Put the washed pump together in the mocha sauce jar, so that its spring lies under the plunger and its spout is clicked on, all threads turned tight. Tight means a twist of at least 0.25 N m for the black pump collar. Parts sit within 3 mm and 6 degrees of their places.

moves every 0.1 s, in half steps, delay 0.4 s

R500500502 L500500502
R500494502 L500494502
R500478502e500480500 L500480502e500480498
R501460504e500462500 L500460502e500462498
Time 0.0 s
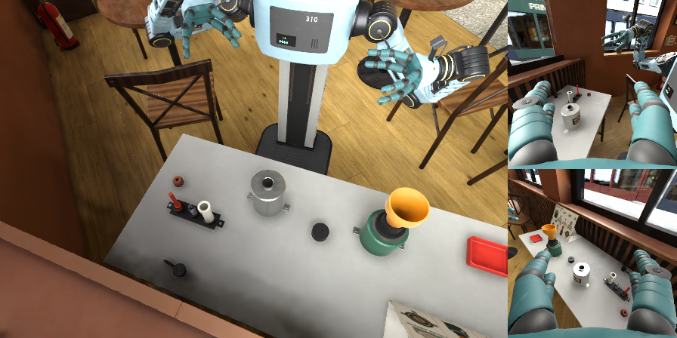C559 R467622414534534412409489461112t519434631i519566631m481566631r481434631e408663490 L569637395400507496496501600112t519566631i519434631m481434631r481566631e628697440

R501446504e500446500 L501444504e500446500
R501442504e500444500 L501442504e500442500
R500448502e502450500 L501448504e499448504
R500466502 L500466502e499464504
hold
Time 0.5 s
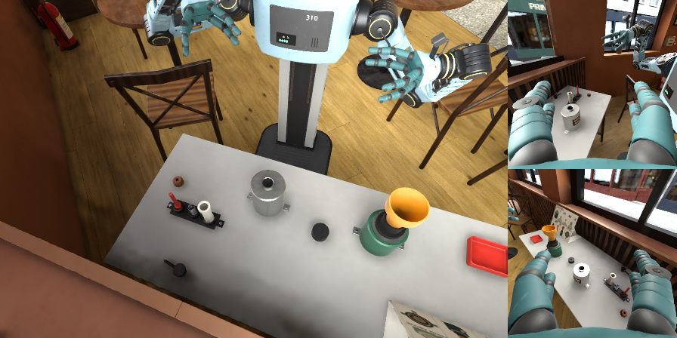C559 R466619414534534412409489461112t519434631i519566631m481566631r481434631e408660490 L569634395400507496496501600112t519566631i519434631m481434631r481566631e629694439

hold
hold
hold
B504497507
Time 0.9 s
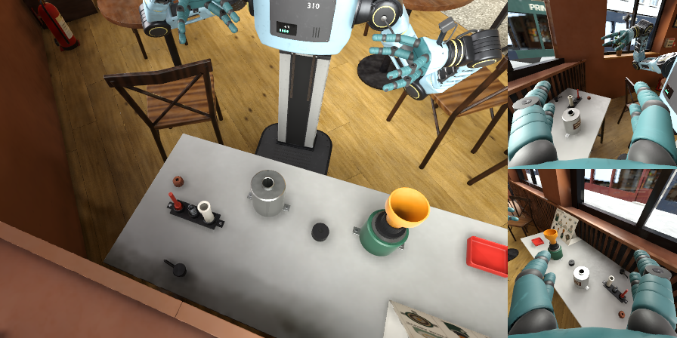C559 R467611414534534412409489460112t519434631i519566631m481566631r481434631e408651490 L569626395400507496496501600112t519566631i519434631m481434631r481566631e628686440

B512490521
B522482540
B530477554
B534474561
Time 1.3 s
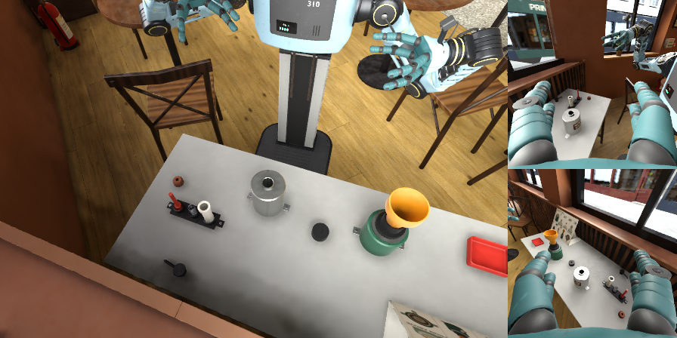C559 R467610414534534412409489460112t519434631i519566631m481566631r481434631e408651490 L569625395400507496496501600112t519566631i519434631m481434631r481566631e628685440

B534474560
B530477553
B521483538
B510491519
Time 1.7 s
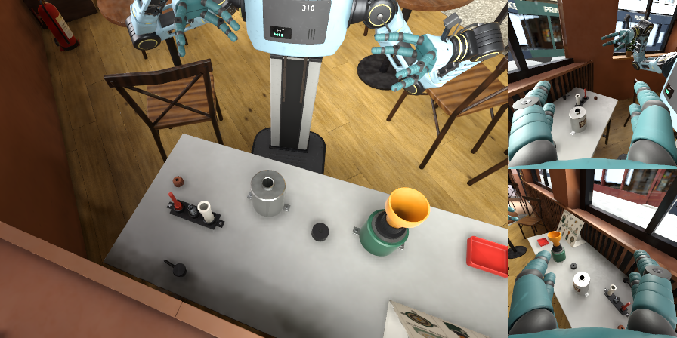C559 R468610402543533416413489452112t519434631i519566631m481566631r481434631e401651471 L572625394401507486486501599112t519566631i519434631m481434631r481566631e626685443

hold
hold
hold
hold
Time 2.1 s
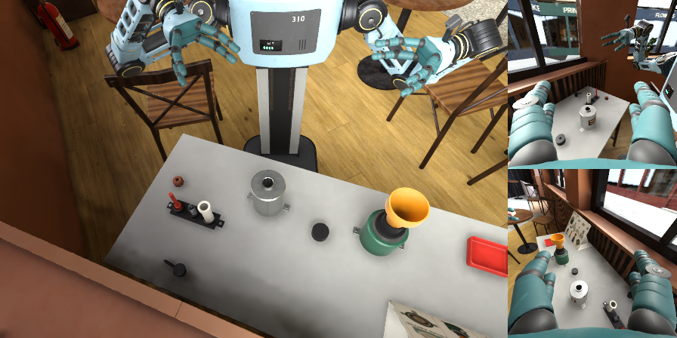C559 R469611381556534424422489438112t519434631i519566631m481566631r481434631e394651442 L573625389405507470470500595112t519566631i519434631m481434631r481566631e620685448

hold
hold
hold
hold
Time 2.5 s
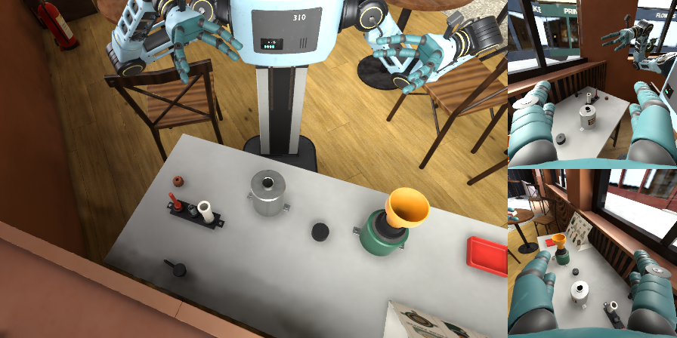C559 R471610383555533424422489438112t519434631i519566631m481566631r481434631e394651440 L574625391405507470470501595112t519566631i519434631m481434631r481566631e620685448

hold
hold
hold
hold
